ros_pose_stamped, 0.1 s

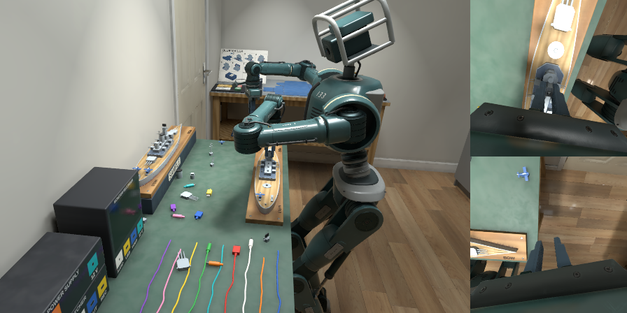R 379 -379 148, -2 -1 -100, 30 -95 0, 23. L 282 -12 94, 0 0 -100, -100 2 0, 13. Base. Camera 298 1252 655, 9 -90 -42, -99 -11 3
right_pose: {position: {x: 0.3790, y: -0.3792, z: 0.1485}, orientation: {x: 0.989, y: 0.150, z: -0.008, w: 0.002}}
right_gripper: {position: 0.0227}
left_pose: {position: {x: 0.2816, y: -0.0123, z: 0.0942}, orientation: {x: -0.701, y: 0.713, z: -0.001, w: 0.001}}
left_gripper: {position: 0.0131}
base: {forward: 0.0000, left: 0.0000, turn_left: 0.000}

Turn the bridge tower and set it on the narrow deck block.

right_pose: {position: {x: 0.3791, y: -0.3792, z: 0.1484}, orientation: {x: 0.989, y: 0.150, z: -0.008, w: 0.002}}
left_pose: {position: {x: 0.2817, y: -0.0123, z: 0.0933}, orientation: {x: -0.701, y: 0.713, z: 0.000, w: 0.001}}
left_gripper: {position: 0.0281}
base: {forward: 0.0000, left: 0.0002, turn_left: 0.000}
